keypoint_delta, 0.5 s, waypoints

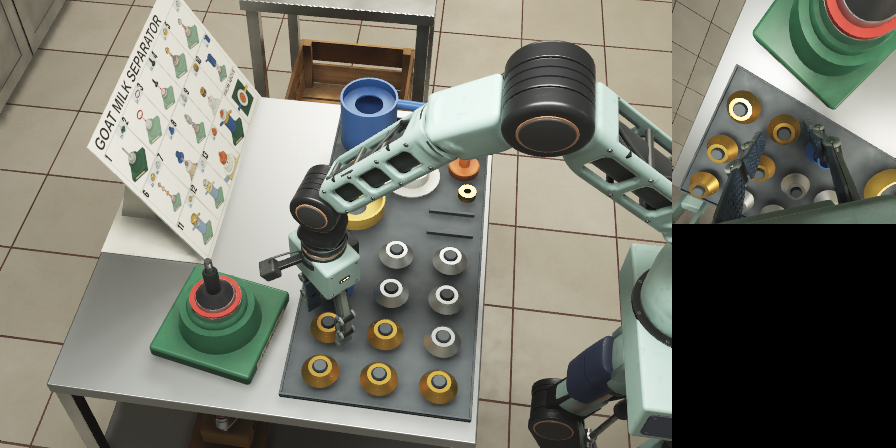R -30 1117 722, 1 100 0, -60 0 80, 68. Base. Camera 2028, -1 78 63, 100 2 0

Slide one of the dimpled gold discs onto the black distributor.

R501516500499500501499500501 B500500500
